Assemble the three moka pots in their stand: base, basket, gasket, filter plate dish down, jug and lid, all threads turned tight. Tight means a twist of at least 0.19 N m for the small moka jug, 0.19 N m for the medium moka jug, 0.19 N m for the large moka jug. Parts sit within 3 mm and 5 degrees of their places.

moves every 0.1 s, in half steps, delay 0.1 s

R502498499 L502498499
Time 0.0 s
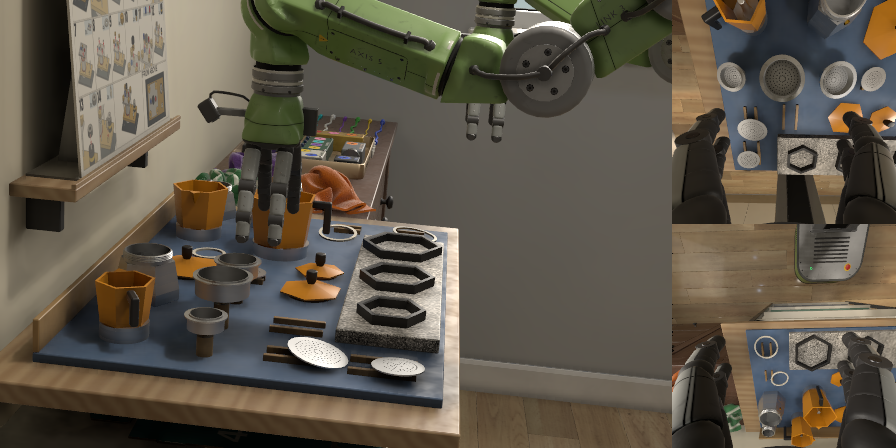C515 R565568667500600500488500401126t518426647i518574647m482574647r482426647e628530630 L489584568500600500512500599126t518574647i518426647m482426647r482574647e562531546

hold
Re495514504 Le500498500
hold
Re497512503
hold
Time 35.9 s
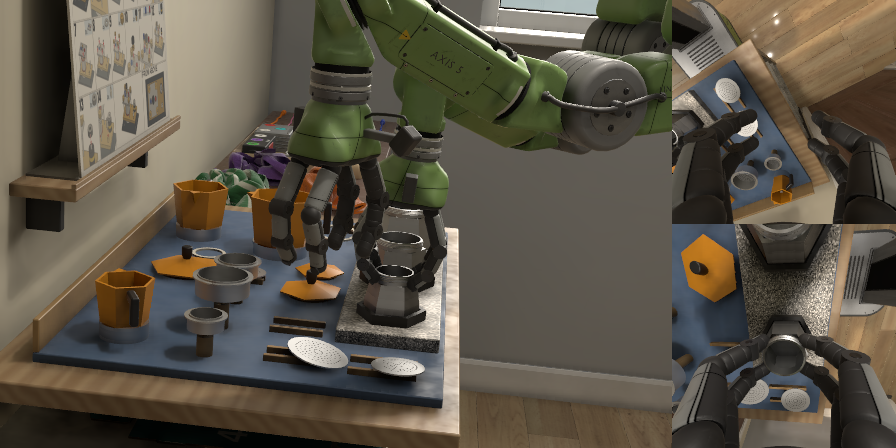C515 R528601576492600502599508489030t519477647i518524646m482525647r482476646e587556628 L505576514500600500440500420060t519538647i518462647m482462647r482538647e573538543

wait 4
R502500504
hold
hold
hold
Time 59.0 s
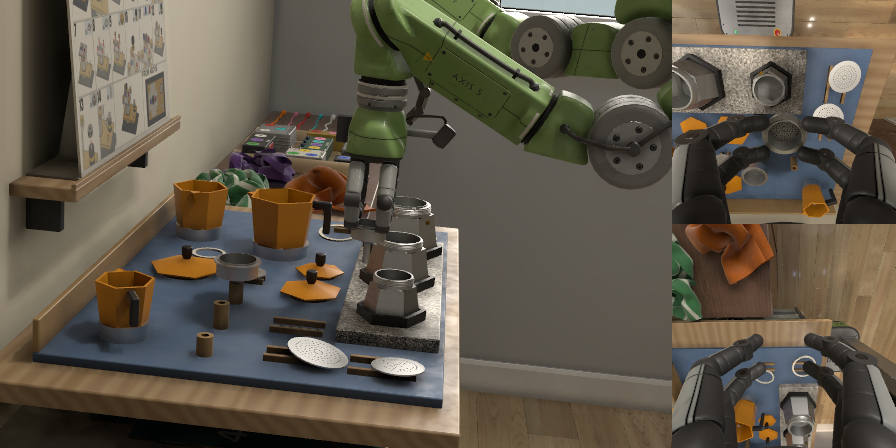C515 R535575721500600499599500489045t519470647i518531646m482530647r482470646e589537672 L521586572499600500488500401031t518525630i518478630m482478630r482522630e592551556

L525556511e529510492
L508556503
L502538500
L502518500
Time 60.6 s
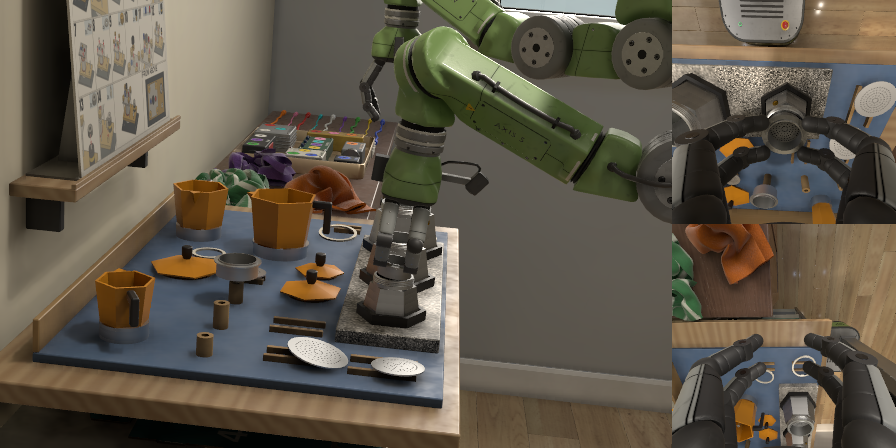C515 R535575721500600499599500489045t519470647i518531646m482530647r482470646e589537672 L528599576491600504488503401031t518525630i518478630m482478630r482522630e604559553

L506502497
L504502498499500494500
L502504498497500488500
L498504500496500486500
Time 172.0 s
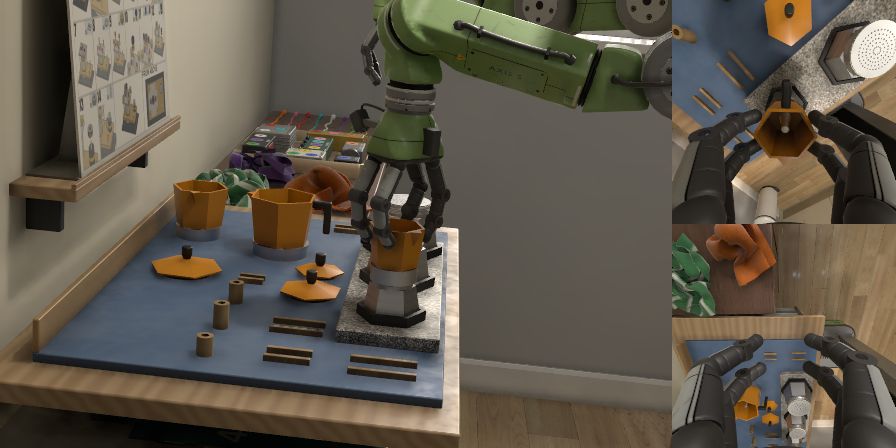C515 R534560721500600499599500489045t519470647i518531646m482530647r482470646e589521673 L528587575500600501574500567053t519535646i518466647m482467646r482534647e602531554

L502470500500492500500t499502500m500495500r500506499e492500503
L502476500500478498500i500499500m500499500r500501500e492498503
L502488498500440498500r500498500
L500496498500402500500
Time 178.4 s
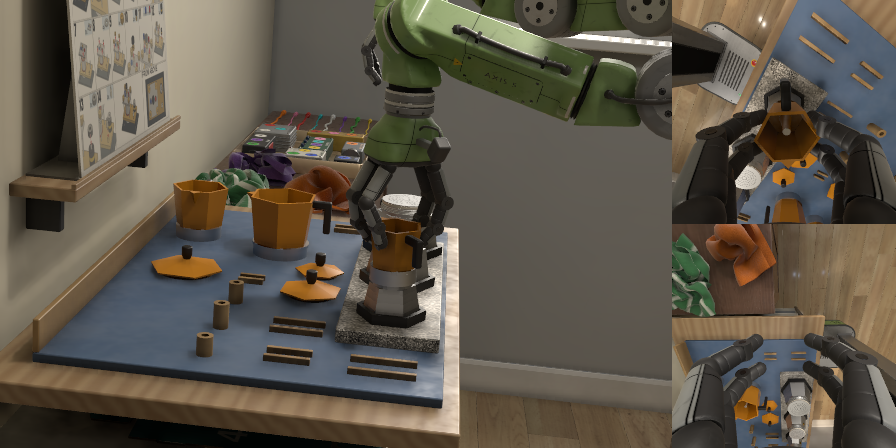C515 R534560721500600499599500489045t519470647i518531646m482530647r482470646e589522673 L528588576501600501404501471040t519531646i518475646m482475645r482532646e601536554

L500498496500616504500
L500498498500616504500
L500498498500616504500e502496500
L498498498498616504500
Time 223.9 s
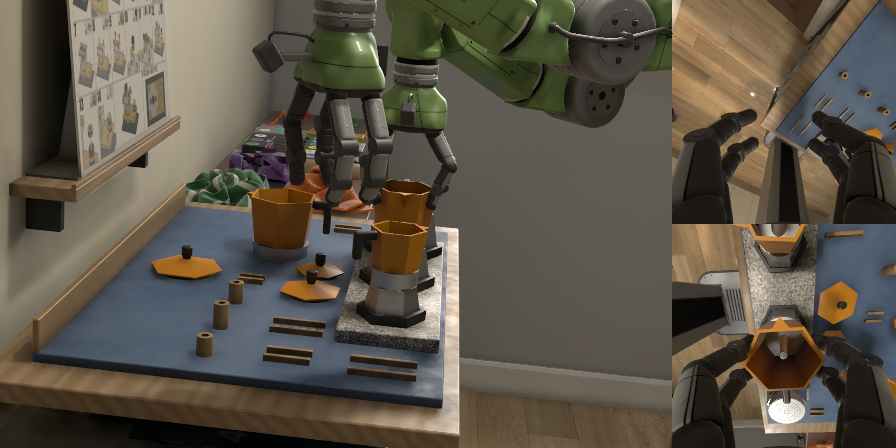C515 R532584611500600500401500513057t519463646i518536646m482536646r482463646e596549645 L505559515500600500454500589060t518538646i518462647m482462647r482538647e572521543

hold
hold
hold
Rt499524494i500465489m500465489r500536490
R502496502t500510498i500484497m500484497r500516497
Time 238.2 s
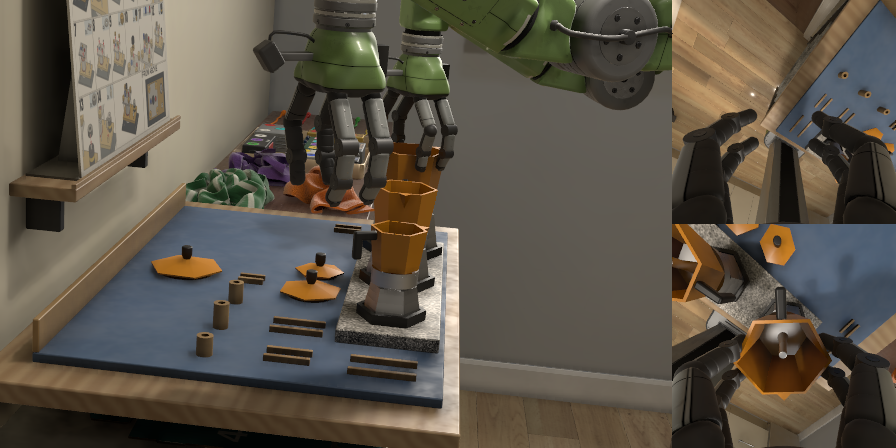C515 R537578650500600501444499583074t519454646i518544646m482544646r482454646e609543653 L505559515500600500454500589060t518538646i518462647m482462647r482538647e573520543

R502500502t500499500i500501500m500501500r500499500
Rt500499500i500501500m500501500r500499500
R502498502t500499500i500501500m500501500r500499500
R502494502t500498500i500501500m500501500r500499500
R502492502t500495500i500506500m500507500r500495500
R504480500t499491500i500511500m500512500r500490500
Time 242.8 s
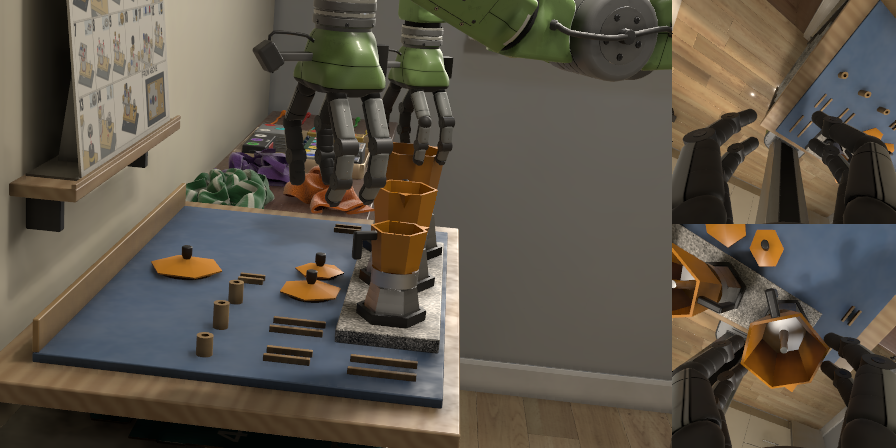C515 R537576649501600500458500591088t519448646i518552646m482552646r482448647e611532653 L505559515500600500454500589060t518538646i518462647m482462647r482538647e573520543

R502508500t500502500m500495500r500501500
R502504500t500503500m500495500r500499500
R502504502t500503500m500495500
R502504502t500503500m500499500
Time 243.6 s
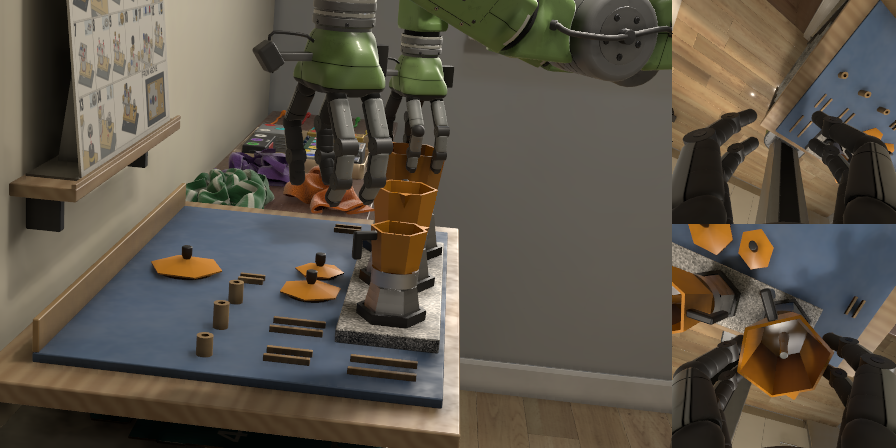C515 R537579649501600500479500598081t519453646i518550646m482545646r482450646e612535653 L505559515500600500454500589060t518538646i518462647m482462647r482538647e573520543

R502498502500620500500t500530495i500455491m500455488r500545491
R502498500500622500500i500457491e496508500
R502498500500622500500m500457488e498502500
R502498500500620500500e500498500
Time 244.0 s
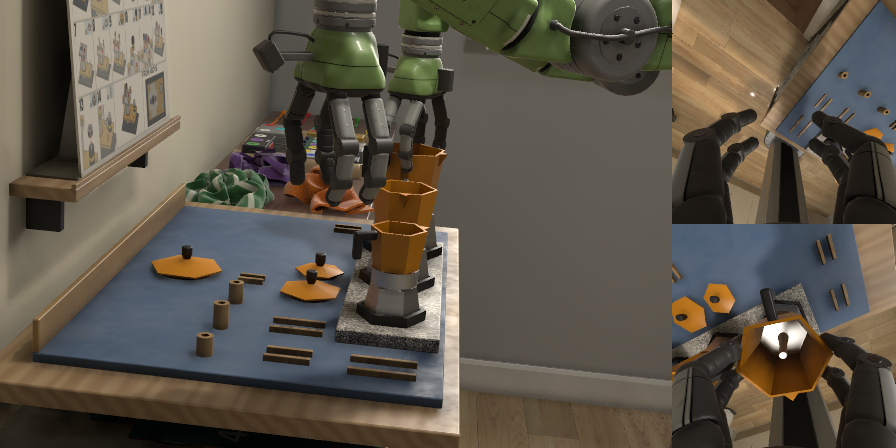C515 R537579649500600500561500579076t519454646i518547647m482543646r482452646e611538653 L505559515500600500454500589060t518538646i518462647m482462647r482538647e573520543

R502498500500620500500e498500500
R502498500500620500500e498502500
R502498502500622500500e498500500
R500498502502620500500e498498500
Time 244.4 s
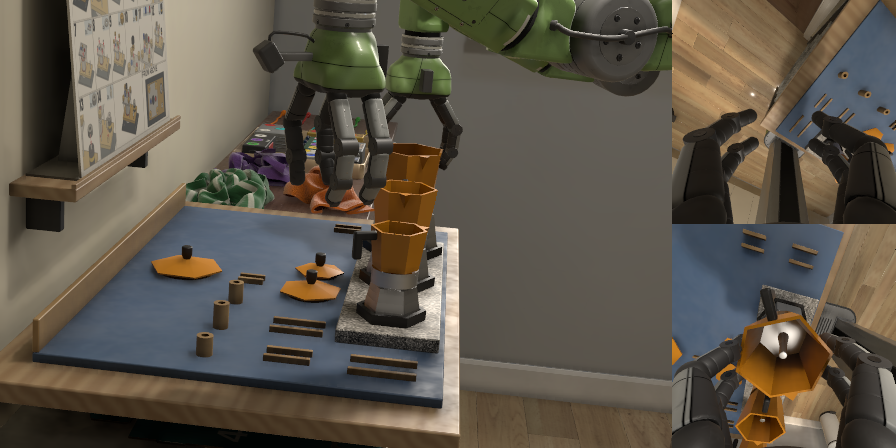C515 R537579649500600500600500505076t519454646i518547647m482543647r482452646e611538653 L505559515500600500454500589060t518538646i518462647m482462647r482538647e573520543

R502498502502620500500e498498500
R502498502500620500500e500498500
R502498502500622500500e500498500
R502498502500622500500e498500500
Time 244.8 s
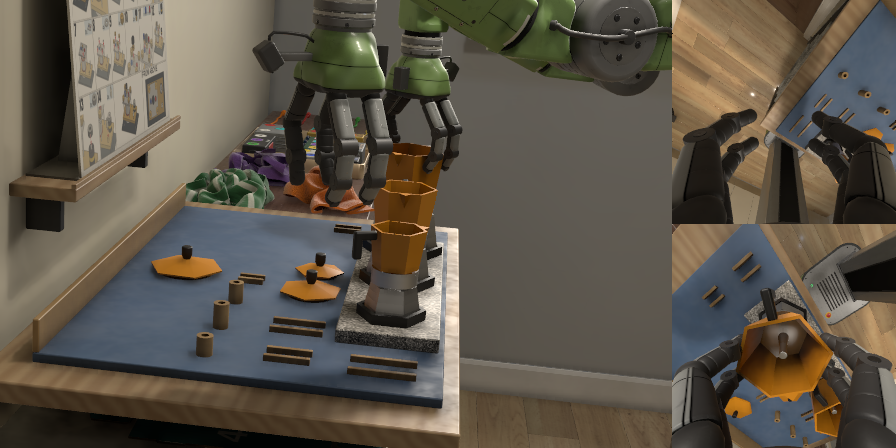C515 R537579649500600500568500427076t519454646i518547647m482543646r482452646e611538653 L505559515500600500454500589060t518538646i518462647m482462647r482538647e573520543

R502498502502620500500e498502500
R502498502502620500500e498500500
R502498502500620500500e500498500
R502498502500622500500e500498500
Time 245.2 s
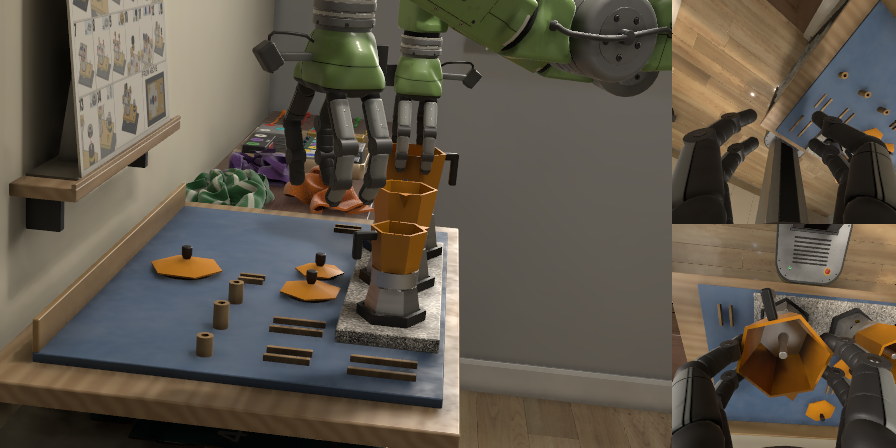C515 R537579649500600500489500401076t519454646i518547646m482543646r482452646e611538653 L505559515500600500454500589060t518538646i518462647m482462647r482538647e573520543

R504498502502620500500e500498500
R504498502502620500500e498498500
R504498502500622500500e498498500
R504498502500622500500e496498500
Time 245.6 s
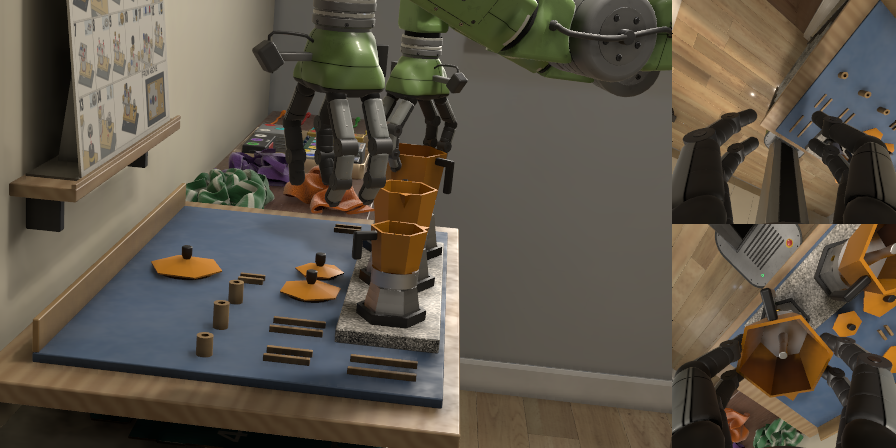C515 R537579649500600500417500445076t519455646i518547646m482543646r482452646e611538653 L505559515500600500454500589060t518538646i518462647m482462647r482538647e573520543

R504498500500620500500e496498500
R502498500500620500500
R502498500500620498500
R502498500500622498500
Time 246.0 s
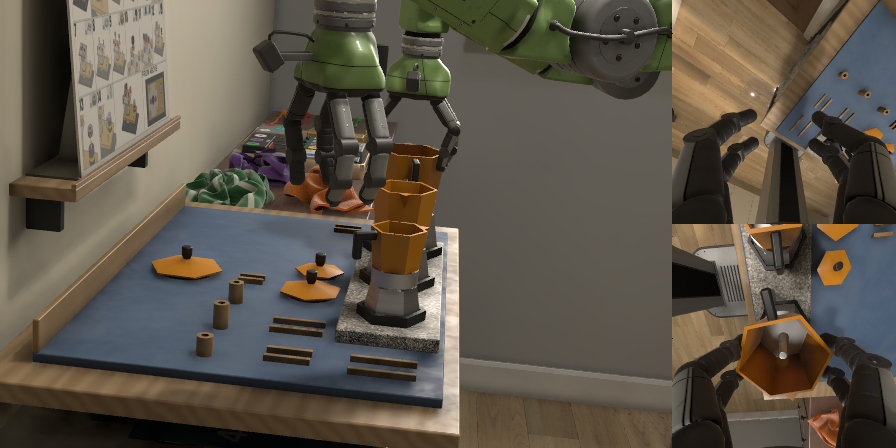C515 R537579649500600500404500527076t519454646i518547646m482543646r482452646e611539653 L505559515500600500454500589060t518538646i518462647m482462647r482538647e573520543

R504498500500614500500
R504498500500572500500
R504498500500528500500
hold
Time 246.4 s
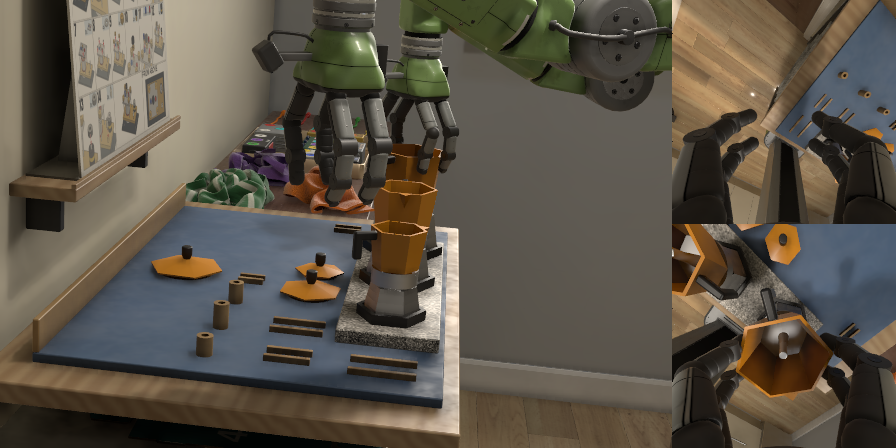C515 R537579649500600500440500580076t519454646i518547646m482543646r482452646e609544653 L505559515500600500454500589060t518538646i518462647m482462647r482538647e573520543

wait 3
R502496500t499515499i501478498m501477497r501523498
Rt499500500i500500501m500500501r500500501
R502494500t500499500i500501500m500501500r500499500
Rt500498500i500501500m500501500r500499500
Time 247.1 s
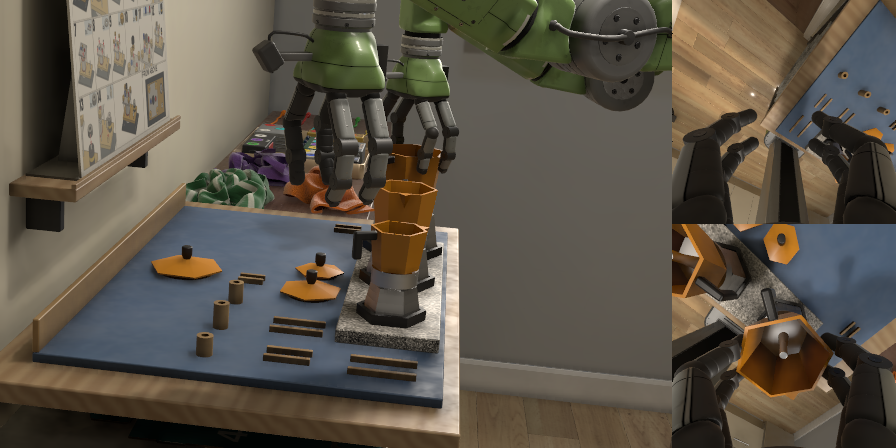C515 R537579649500600501440500580080t519453646i518549647m482545647r482450647e609544653 L505559515500600500454500589060t518538646i518462647m482462647r482538647e573520543

R502492502t500498500i500501500m500501500r500499500
R502490502t500498500i500501500m500501500r500498500
R502480500t500492500i500507500m500510500r500492500
R504474500498498500500t500491500i500510499m500514499r500489499
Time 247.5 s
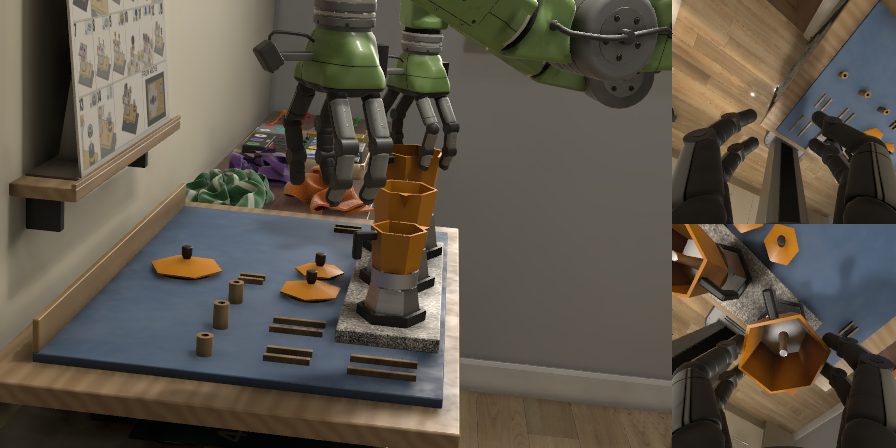C515 R537577649500600500440500580085t519450646i518552647m482548647r482448647e609543653 L505559515500600500454500589060t518538646i518462647m482462647r482538647e573520543

R502472502498492500500m500511499r500492499
R502478502500478500500t499497500i500502500m500504499r500499500
R502488502500442500500i500498500m500499500r500503500
R502496502500402500500
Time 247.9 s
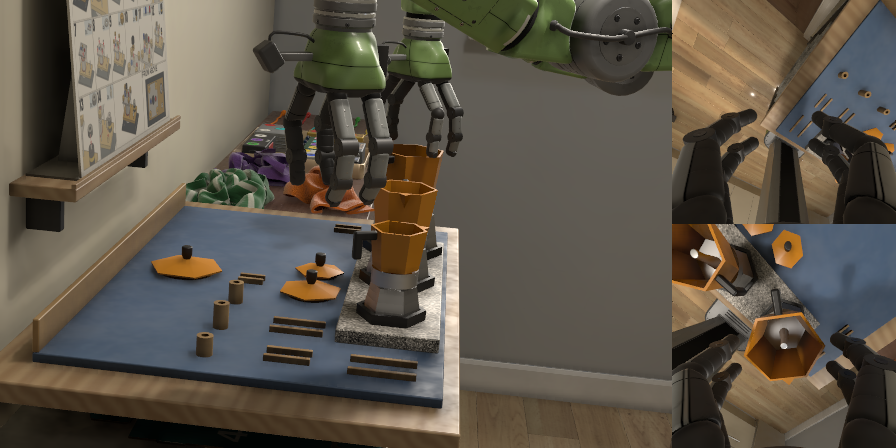C515 R537572649500600500431500572101t519442647i518560646m482559646r482440646e609538653 L505559515500600500454500589060t518538646i518462647m482462647r482538647e573520543

R502498500500382500500e508472501 Le500502500
R502498500500378502500
R502500500500378500500e506488499
R504502502500378500500e500504500
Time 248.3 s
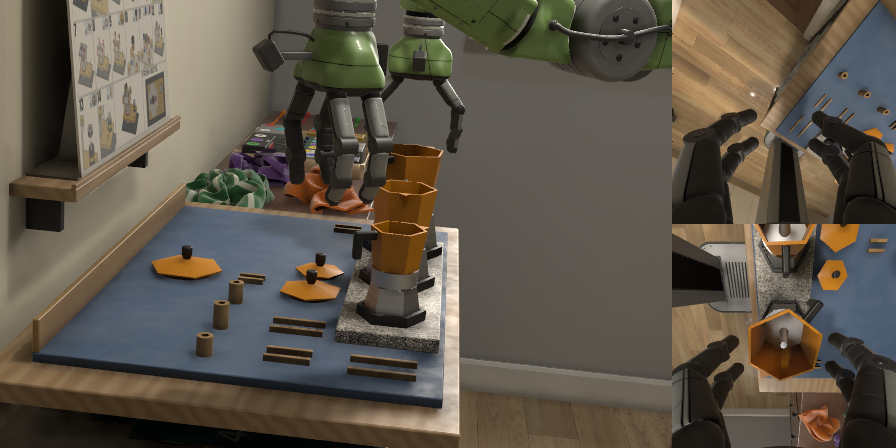C515 R537572649500600500400500498099t518442647i518558646m482558647r482442646e611533653 L505559515500600500454500589060t518538646i518462647m482462647r482538647e572520543

R502498502500378500500
R502498502500378500500e500498500
R502498500500378500500e498502500
R502500500500378500500e498504500
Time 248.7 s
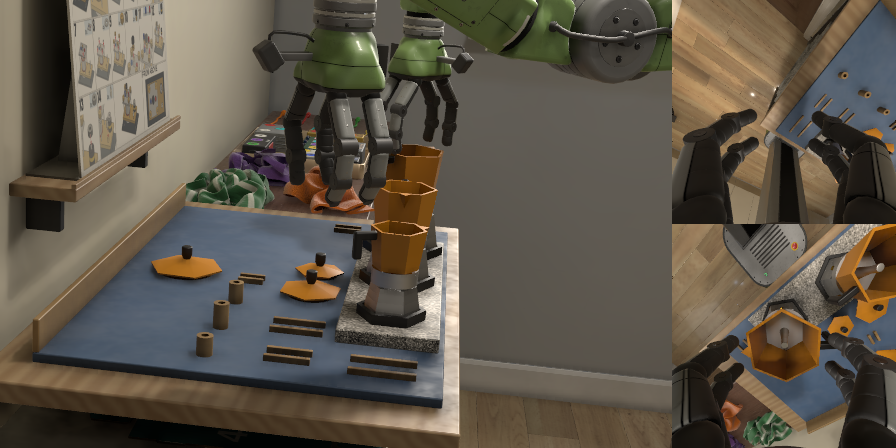C515 R537572649500600500438500422099t518442647i518558646m482558647r482442646e611532653 L505559515500600500454500589060t518538646i518462647m482462647r482538647e572520543

R502500502500378500500e500498500
R502500502500378500500e500500500
R502498502500378500500e498500500
R502498500500378500500e498500500
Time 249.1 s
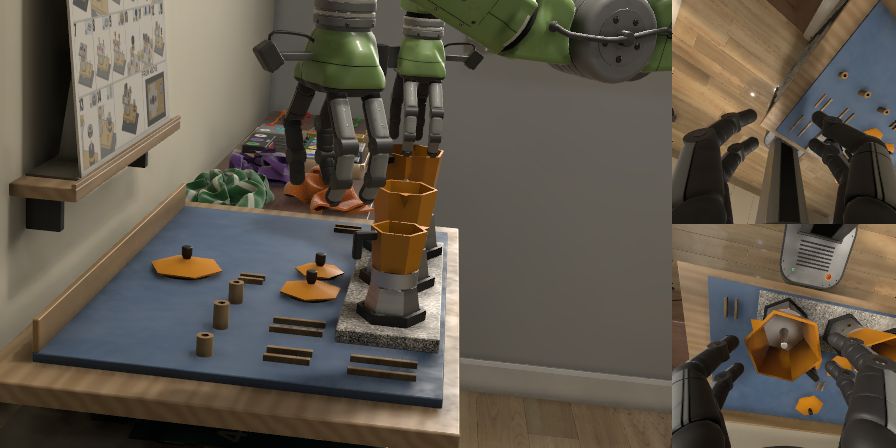C515 R537572649500600500520500402099t518442647i518558646m482558647r482442646e611533653 L505559515500600500454500589060t518538646i518462647m482462647r482538647e572520543

R502500500500378500500e500500500
R502500500500378500500e500500500
R502500502500378500500e500500500
R502498502500378500500e500500500
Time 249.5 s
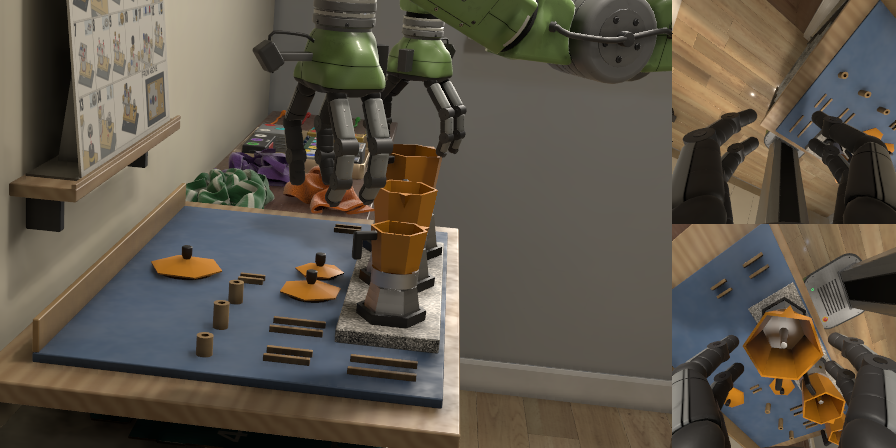C515 R537572649500600500588500453099t518442647i518558646m482558647r482442646e611533653 L505559515500600500454500589060t518538646i518462647m482462647r482538647e572520543

R502498502500376500500e500502500
R502498500498378500500e500502500
R502500500498378500500e500500500
R502500502500386500500e500502500
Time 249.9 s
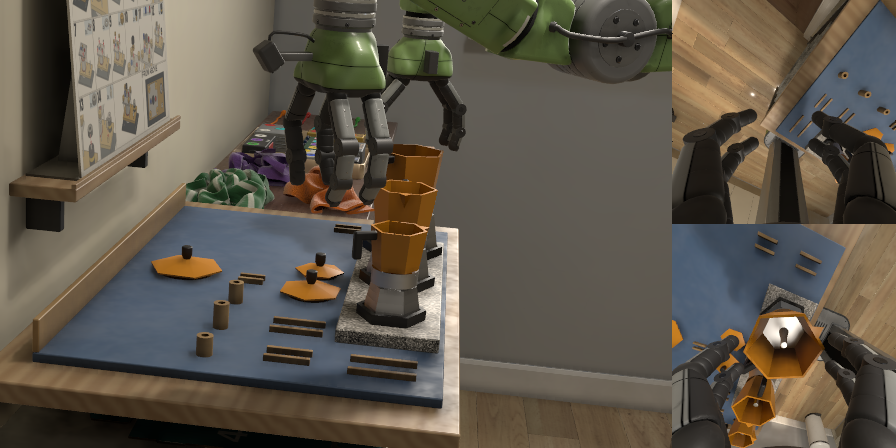C515 R537572649500600500592500538099t518442647i518558646m482558647r482442646e610533653 L505559515500600500454500589060t518538646i518462647m482462647r482538647e572521543

R502498502500426502500
hold
hold
R504500502500500500500
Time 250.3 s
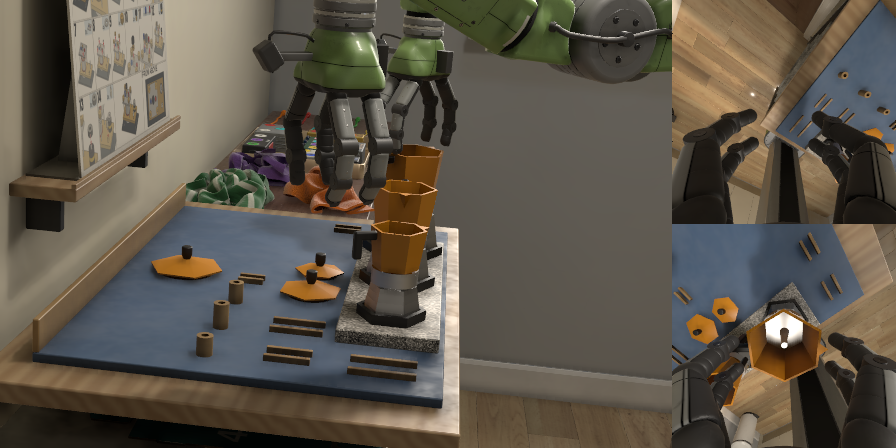C515 R537572649500600500567500574099t518442647i518558646m482558647r482442646e611533653 L505559515500600500454500589060t518538646i518462647m482462647r482538647e572521543

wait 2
R502512500t500502500i500497500m500497500r500504500
R502524500t500504500i500494500m500495500r500506500
R502526502t500504500m500495500r500506500
R500522502t500503500i500494500m500495500r500506500
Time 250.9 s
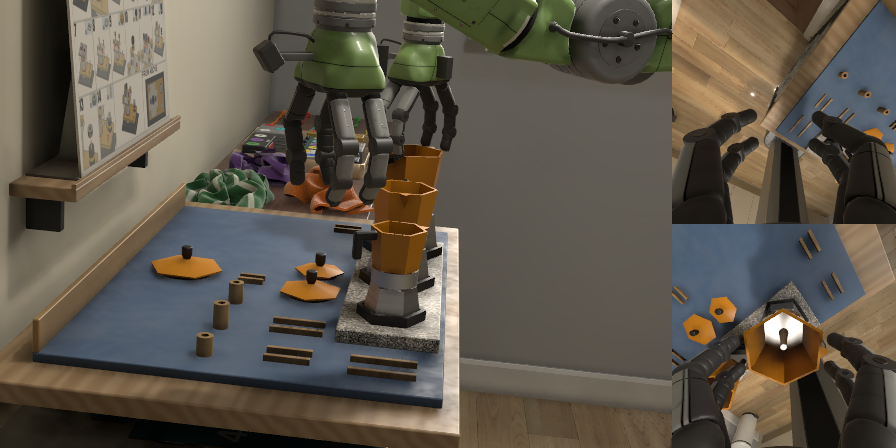C515 R537575649500600500567500574095t518444647i518555646m482555647r482445646e611534653 L505559515500600500454500589060t518538646i518462647m482462647r482538647e572521543

R502516502t500503500i500494500m500495500r500506500
R502508500i500494500m500495500r500501500
R502504500t500503500i500500501m500495500
R502504500t500504500m500499500
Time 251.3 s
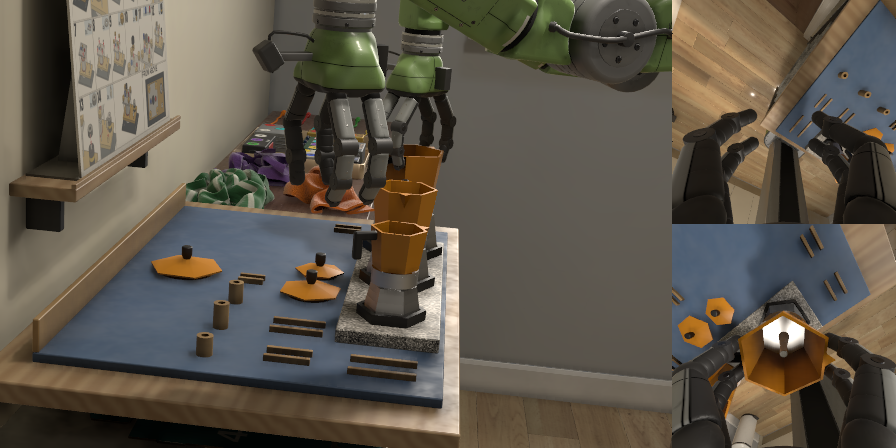C515 R537578649500600500567500574086t518448646i518550646m482550646r482449646e611537653 L505559515500600500454500589060t518538646i518462647m482462647r482538647e572521543

R502504500t500504500
R502502502500508500500t500505501i500491500m500491501r500510501
R502502502500548500500t500516500i500473498m500472498r500527499
R502500502500590500500t500528497i500458492m500457492r500542493e496508500
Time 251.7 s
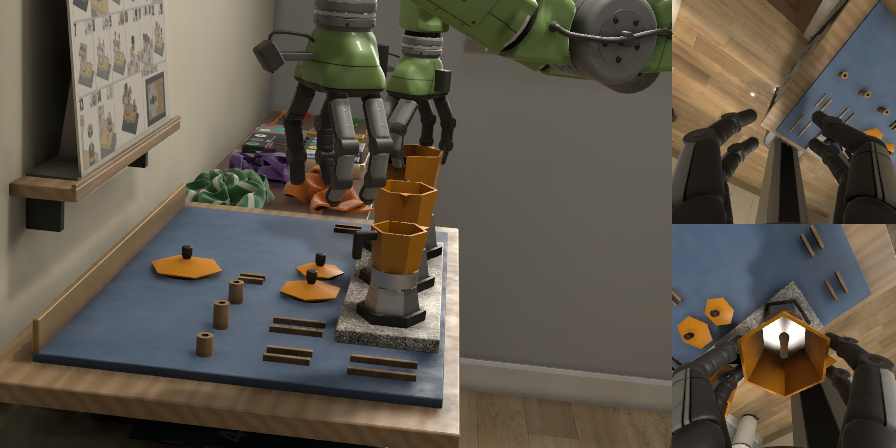C515 R537579649500600500569500573084t518450647i518550647m482550646r482450646e611537653 L505559515500600500454500589060t518538646i518462647m482462647r482538647e572521543

R502500502500612500500t500531495i500455490m500453489r500545490e498502500
R502500502500618500500e498498500
R502498502500618500500e498498500
R502498502500616500500e498500500
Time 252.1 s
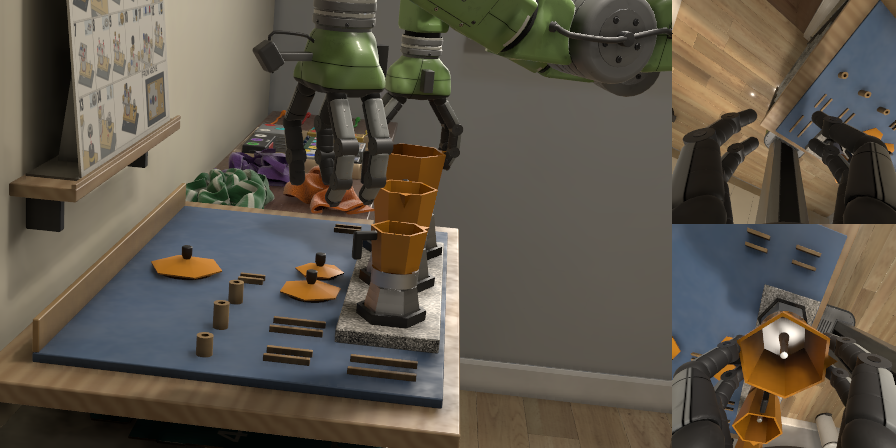C515 R537579649500600500600500509080t518452647i518548647m482548647r482452647e611538653 L505559515500600500454500589060t518538646i518462647m482462647r482538647e572520543

R502498502500616500500e498500500
R502498500500618500500e498500500
R502498500500618500500e498500500
R504498502500618500500e498500500
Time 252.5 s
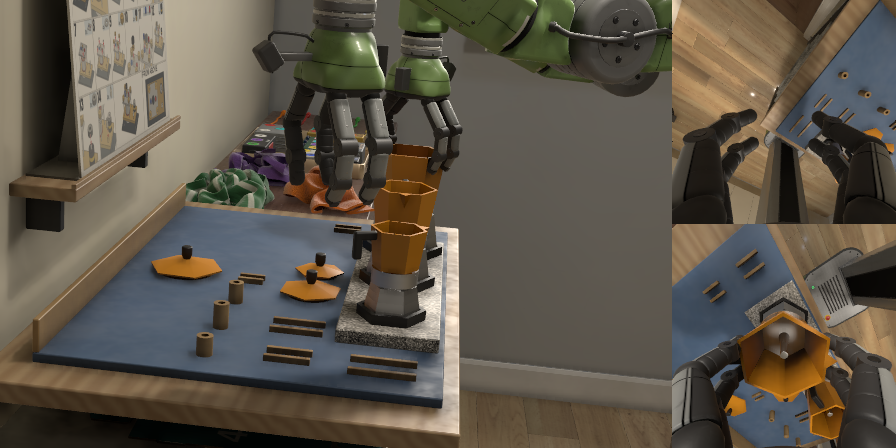C515 R537579649500600500573500432080t518452646i518548647m482548647r482452647e611538653 L505559515500600500454500589060t518538646i518462647m482462647r482538647e572520543

R502498502500616500500e500500500
R502500500500608500500e498498500
R502498500500570500500
R504498502500528500500
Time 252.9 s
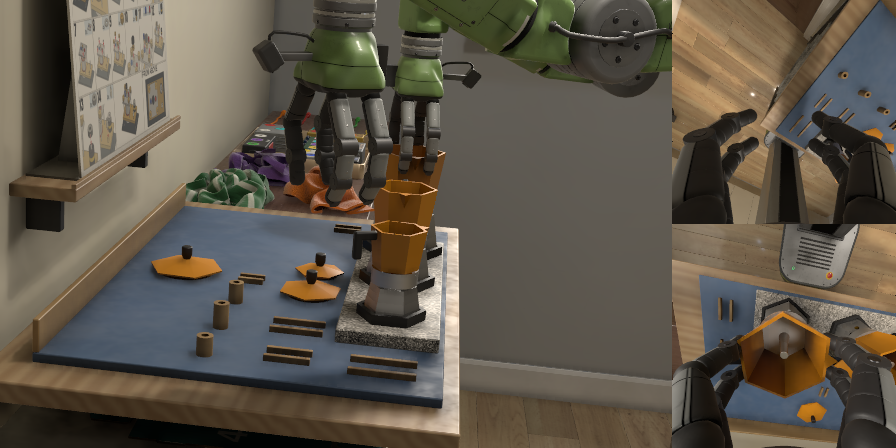C515 R537579649500600500500500400080t518452646i518548647m482548647r482452647e611538653 L505559515500600500454500589060t518538646i518462647m482462647r482538647e572520543

hold
hold
R502498500500516500500
R502498500500530500500
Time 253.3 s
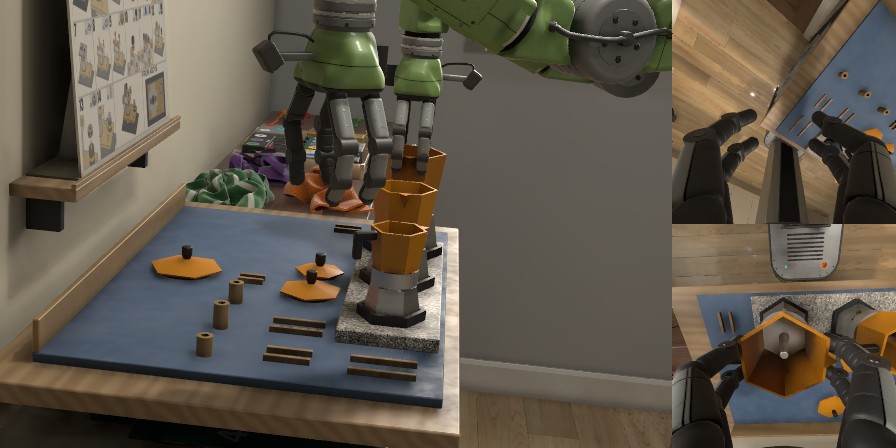C515 R537579649500600500487500401080t518452646i518548647m482548647r482452647e611539653 L505559515500600500454500589060t518538646i518462647m482462647r482538647e572520543

R502498500500538500500e500496500
R502498500500538500500
R502498500500538500500
R502498502500538500500
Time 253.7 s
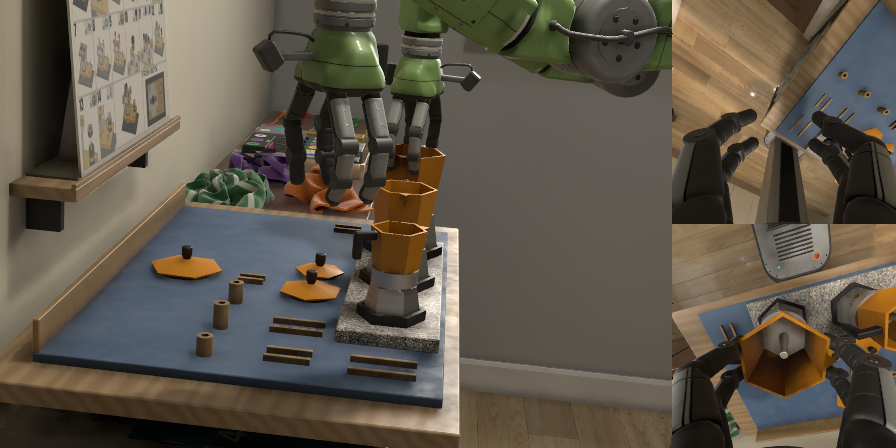C515 R537579649500600500464500407080t518452646i518548647m482548647r482452647e611539653 L505559515500600500454500589060t518538646i518462647m482462647r482538647e572520543

R502498502500538500500
R502498500500538500500
R504498500500540500500
R502498500500540500500
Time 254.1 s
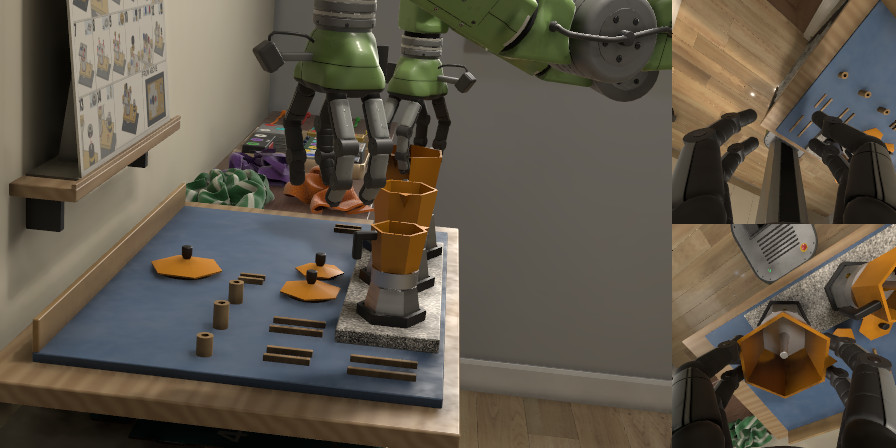C515 R537579649500600500440500420080t518452646i518548647m482548647r482452647e610540653 L505559515500600500454500589060t518538646i518462647m482462647r482538647e572520543

R502498502500540500500
R502498502500536500500
R502498500500528500500
R502498500500520500500
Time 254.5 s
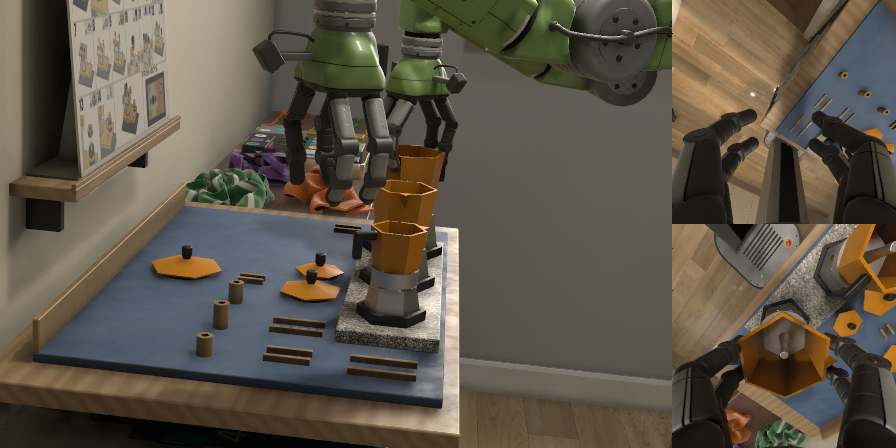C515 R537579649500600500421500439080t518452646i518548647m482548647r482452647e610542653 L505559515500600500454500589060t518538646i518462647m482462647r482538647e572520543

R502498500500516500500
R502498502500516500500
R502498502500516500500
R502498500500518500500
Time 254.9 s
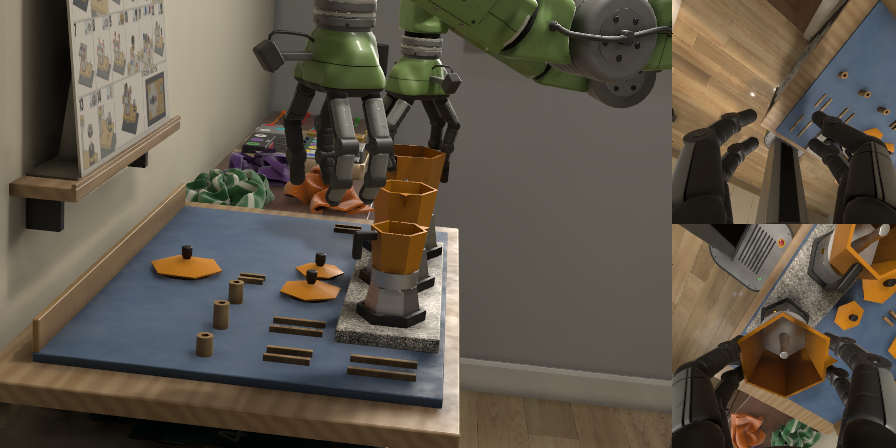C515 R537579649500600500415500448080t518452646i518548647m482548647r482452647e610543653 L505559515500600500454500589060t518538646i518462647m482462647r482538647e572520543

R502498500500518500500
R502500502500498500500
hold
R502498500500496500500
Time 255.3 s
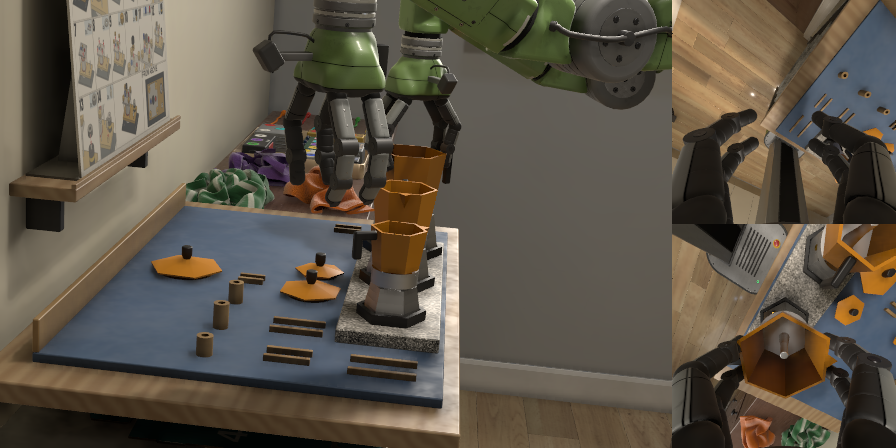C515 R537579649500600500412500452080t518452646i518548647m482548647r482452646e610543653 L505559515500600500454500589060t518538646i518462647m482462647r482538647e572520543

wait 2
Rt500521498i500467495m500466494r500532495
R502496500t500506500i500490500m500490500r500510500
Rt500499500i500501500m500501500r500499500
R502494502t500499500i500501500m500501500r500499500e502488500 Le500502500
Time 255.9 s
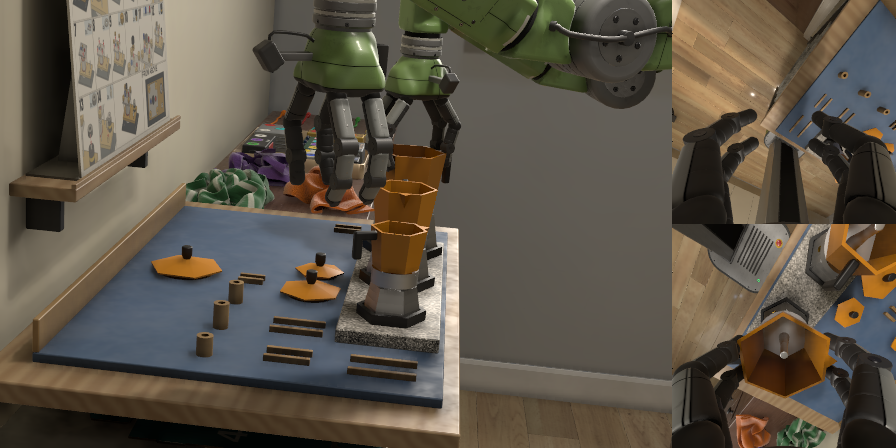C515 R537579649500600500413500451082t518451646i518549647m482549647r482451647e610543653 L505559515500600500454500589060t518538646i518462647m482462647r482538647e572520543

R502492502t500499500i500501500m500501500r500499500
R502490502t500498500i500502500m500502500r500499500
R502484500t500494500i500506500m500506500r500495500
R502478500t500493500i500508500m500507500r500493500
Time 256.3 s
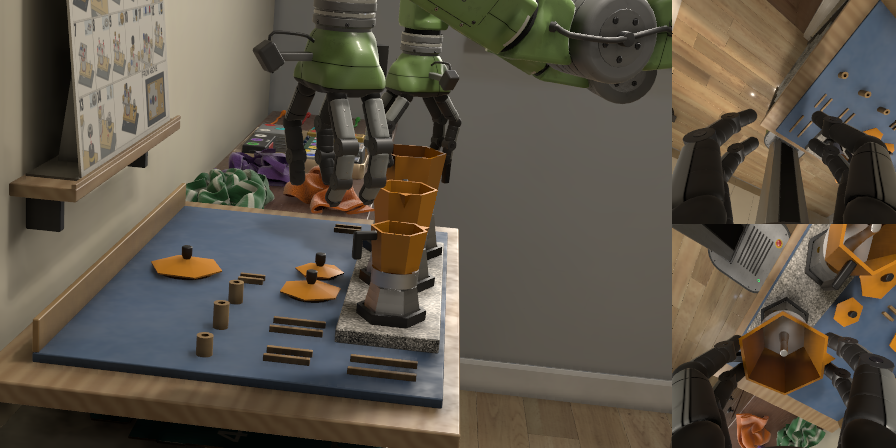C515 R537578649500600500413500451088t518448646i518552647m482552647r482448646e610541653 L505559515500600500454500589060t518538646i518462647m482462647r482538647e572520543

R502480500t500496500i500505500m500504500
R504486502i500501500r500498500
R504492502t500501500
R502496502r500501500
